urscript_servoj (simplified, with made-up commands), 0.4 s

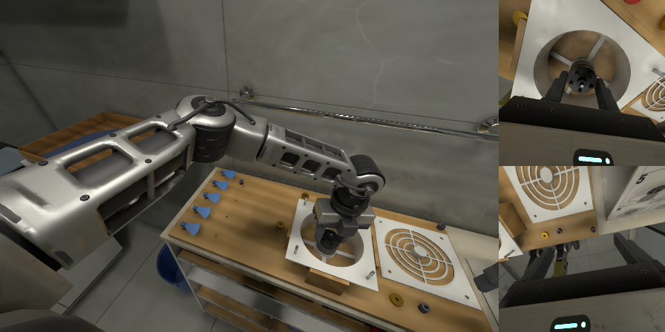R joints 117 77 -123 116 -87 82 -143, 369 -354 970, 0 0 -100, 0 -100 0, 110. L joints 89 -3 -109 73 -85 71 -87, 433 -72 876, 0 0 -100, 30 -95 0, 50. Torso joints 436. Base. Camera 120 30 1319, 73 27 -63, 35 -94 0
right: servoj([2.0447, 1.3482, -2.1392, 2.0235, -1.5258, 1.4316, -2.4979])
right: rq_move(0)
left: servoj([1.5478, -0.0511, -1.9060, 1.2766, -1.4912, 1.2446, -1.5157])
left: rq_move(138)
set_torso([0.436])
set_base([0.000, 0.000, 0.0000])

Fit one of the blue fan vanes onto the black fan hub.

left: servoj([1.5375, -0.0538, -1.9114, 1.2701, -1.4982, 1.2372, -1.5165])
left: rq_move(106)
